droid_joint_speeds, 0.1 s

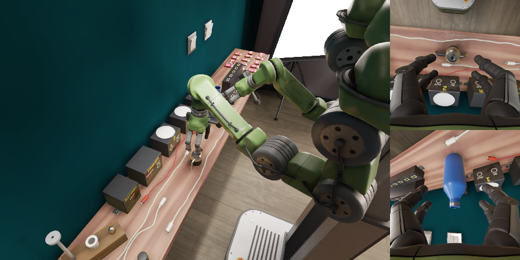R joints -9 -56 68 114 125 109 80, 419 -227 192, 60 -25 -76, 39 92 0, 104, tips 18 -60 147, 18 60 147, -18 60 147, -18 -60 147. L joints -21 -20 88 45 120 148 54, 454 51 132, 1 -1 -100, -4 100 -1, 72, tips 18 44 147, 18 -44 147, -18 -44 147, -18 44 147. Torso joints 748. Base. Camera 216 621 766, 30 -67 -68, -91 -42 2

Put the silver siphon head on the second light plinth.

[-0.08, -0.08, -0.01, 0.11, -0.07, 0.02, 0.05, 0.18, 0.000, 0.000, 0.000, 0.000, 0.000, 0.000, 0.000, 0.000, 0.000, 0.000, 0.000, 0.000, 0.00, -0.16, 0.10, 0.09, -0.02, 0.02, -0.02, 0.42, 0.000, 0.000, 0.000, 0.000, 0.000, 0.000, 0.000, 0.000, 0.000, 0.000, 0.000, 0.000, 0.000, 0.000, 0.000, 0.00]
